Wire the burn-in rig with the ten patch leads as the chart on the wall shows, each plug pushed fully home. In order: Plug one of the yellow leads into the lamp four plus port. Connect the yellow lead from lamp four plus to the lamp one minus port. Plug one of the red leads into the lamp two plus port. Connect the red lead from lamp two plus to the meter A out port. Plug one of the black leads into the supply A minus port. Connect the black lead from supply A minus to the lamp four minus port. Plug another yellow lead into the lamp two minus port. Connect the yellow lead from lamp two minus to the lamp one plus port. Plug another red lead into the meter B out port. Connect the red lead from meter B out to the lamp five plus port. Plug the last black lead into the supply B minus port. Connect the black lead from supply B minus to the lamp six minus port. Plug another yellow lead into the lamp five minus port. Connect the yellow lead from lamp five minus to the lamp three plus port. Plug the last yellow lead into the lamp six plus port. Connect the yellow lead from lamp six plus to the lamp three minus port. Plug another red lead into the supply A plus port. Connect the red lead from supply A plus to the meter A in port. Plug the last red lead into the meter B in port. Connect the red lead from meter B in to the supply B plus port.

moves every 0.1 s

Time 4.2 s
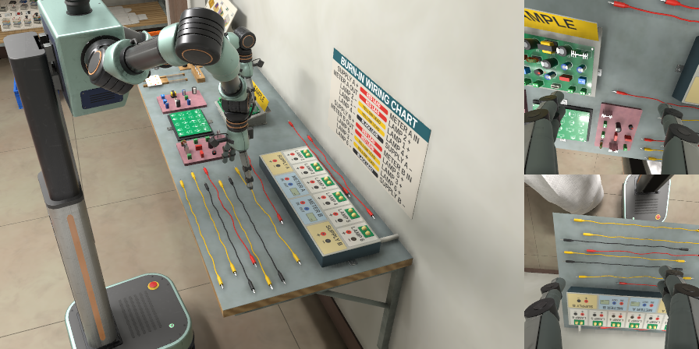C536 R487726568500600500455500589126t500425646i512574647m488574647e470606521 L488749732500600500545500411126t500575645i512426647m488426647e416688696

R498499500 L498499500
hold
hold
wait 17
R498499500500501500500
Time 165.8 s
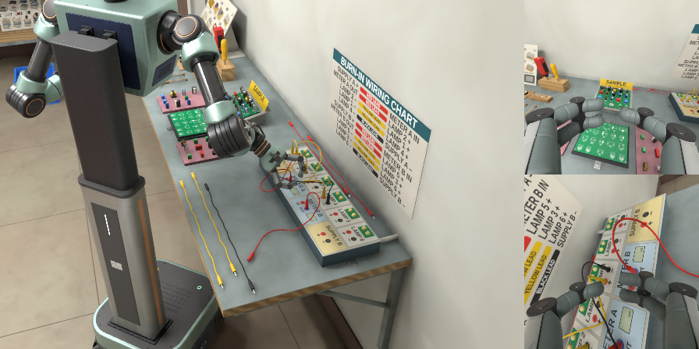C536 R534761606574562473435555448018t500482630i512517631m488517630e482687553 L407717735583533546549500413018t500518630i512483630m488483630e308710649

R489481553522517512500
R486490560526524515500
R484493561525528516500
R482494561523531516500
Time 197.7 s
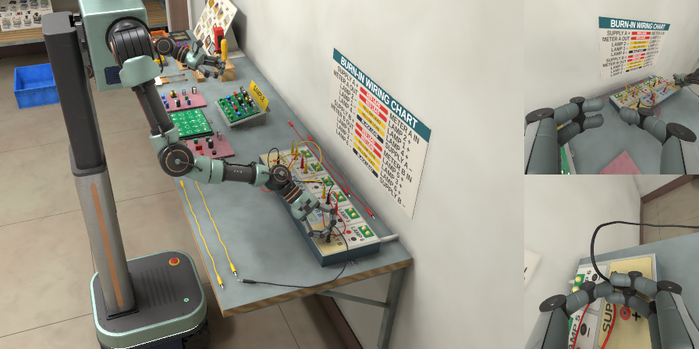C536 R556777557570558458429554456000t500493630i512506631m488499629e442716570 L468717713591533474473500404018t500518630i512483630m488483630e337710721

R495513499t500514490i500488493m500493495
R496515498t500515489i500487492m500492494
R497514498t500517487i500485491m500491493
R496513498t500517488m500492494
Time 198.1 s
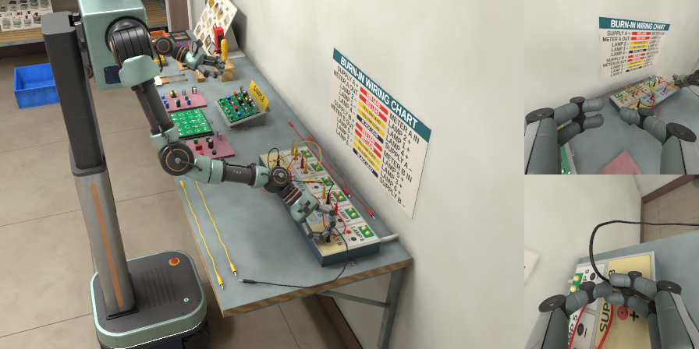C536 R556778557571557458429555456000t500493629i512505630m488497628e442716571 L468717714591533474473500404018t500518630i512483630m488483630e337710721

Ri500486492
Rt500517488
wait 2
R497507499
R499500500500500500500
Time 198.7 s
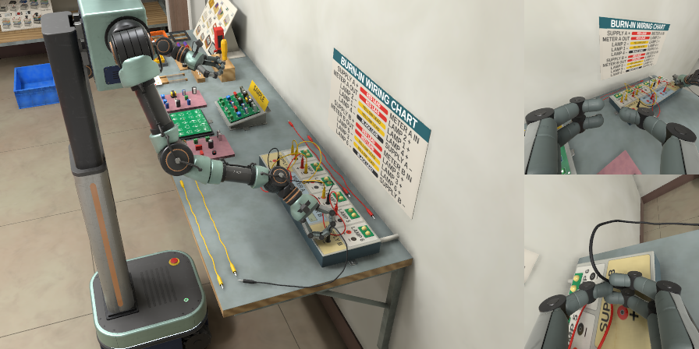C536 R556778557570558458429555456000t500493630i512505630m488497628e442716571 L468717713591533474473500404018t500518630i512483630m488483630e337710721

R499498500t500512491i500490494m500497496
Rt500501497i500501498m500508500
Rt500491500i500510500m500512501
Rt500488501i500511500m500517502
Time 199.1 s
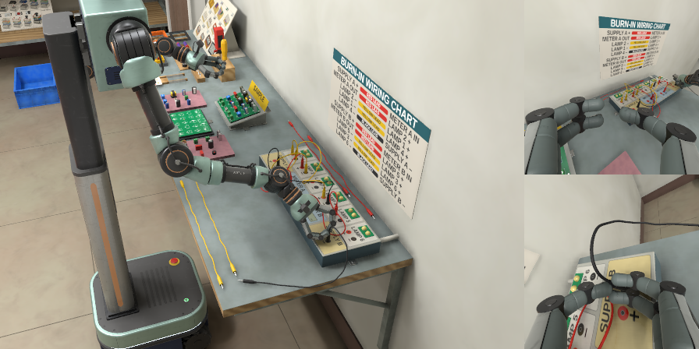C536 R556778557570558458429555456001t500489629i512510630m488505629e441716570 L468717713591533474473500404018t500518630i512483630m488483630e337710721

Rt500487502i500511500m500514502
Rt500494500i500505500
Rt500499500
hold
Rt500501500
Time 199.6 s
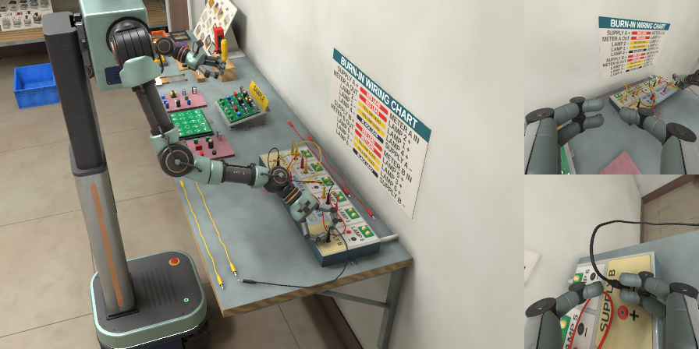C536 R556778557571557459429555456018t500482630i512517630m488517630e441716570 L468717713591533474473500404018t500518630i512483630m488483630e337710721

hold
R498499500
R497499501
R496498502
R494496503
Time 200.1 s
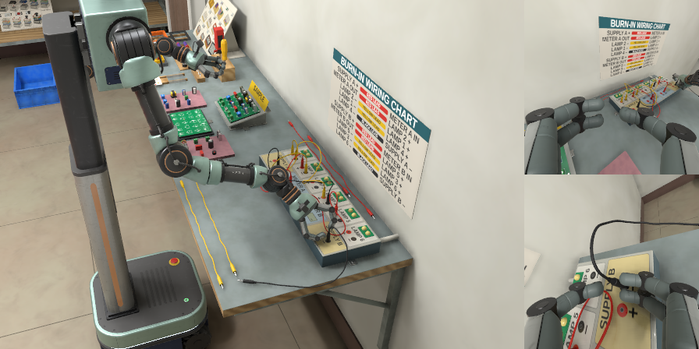C536 R555778558571557459429555456018t500482630i512517630m488517630e440716570 L468717713591533474473500404018t500518630i512483630m488483630e337710721

R489487505
R483475507
R475466504503504499500
R469461500506508499500
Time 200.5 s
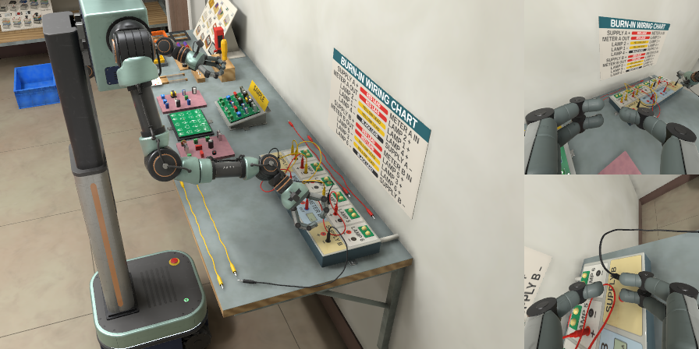C536 R549769560570558458429556458018t500482630i512517630m488517630e433717565 L468717713591533474473500404018t500518630i512483630m488483630e337710721

R469469493511518497500
R470483485517528494500
R473494481520534492500
R474499481520536490500
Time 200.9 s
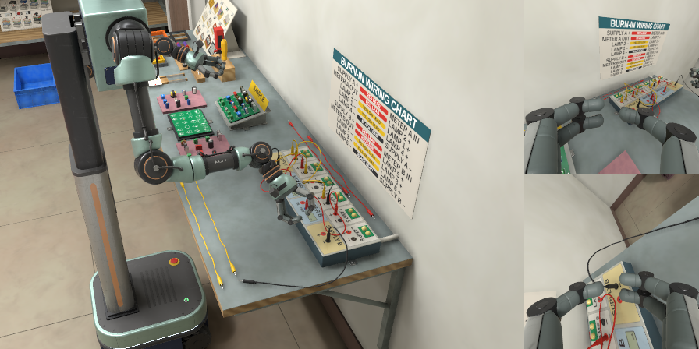C536 R535761554556564448427568504018t500482630i512517630m488517630e428715558 L468717713591533474473500404018t500518630i512483630m488483630e337710721

R475502482518537489500
R476503483516537488500
R477503485514537487500
R478504486512537486500
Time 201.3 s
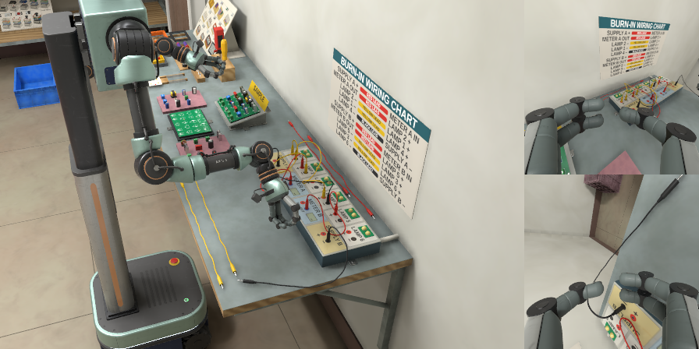C536 R524763547538569438456572553018t500482630i512517630m488517630e428714556 L468717713591533474473500404018t500518630i512483630m488483630e337710721

R478506487511537485500
R478507487510538484500
R478507489509537483500
R479507490507537483500
